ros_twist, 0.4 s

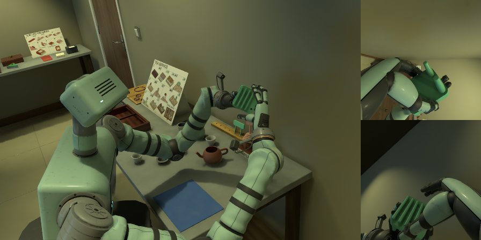R 567 67 398, -19 98 4, 53 7 85, 81, tips 13 -10 103, 18 89 104, 3 90 105. L 572 104 394, -1 -86 51, -82 30 49, 61, tips 13 -6 105, 18 -79 107, 4 -79 105. Base. Camera 334 -787 802, 3 89 -45, 99 -10 -14

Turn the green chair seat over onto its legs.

right_twist: {linear: {x: 0.002, y: 0.011, z: -0.001}, angular: {x: -0.02, y: 0.02, z: 0.01}}
right_gripper: {position: 0.081}
right_thumb: {thumb_x: 0.000, thumb_y: 0.002, thumb_z: 0.001}
right_index: {index_x: 0.000, index_y: -0.002, index_z: 0.001}
right_middle: {middle_x: 0.000, middle_y: -0.004, middle_z: 0.000}
left_twist: {linear: {x: 0.000, y: -0.001, z: 0.001}, angular: {x: 0.00, y: 0.00, z: 0.00}}
left_gripper: {position: 0.046}
left_thumb: {thumb_x: 0.000, thumb_y: 0.000, thumb_z: 0.000}
left_index: {index_x: 0.000, index_y: 0.000, index_z: 0.000}
left_middle: {middle_x: 0.000, middle_y: 0.000, middle_z: 0.000}
cmd_vel: {linear: {x: 0.000, y: 0.000}, angular: {z: 0.000}}
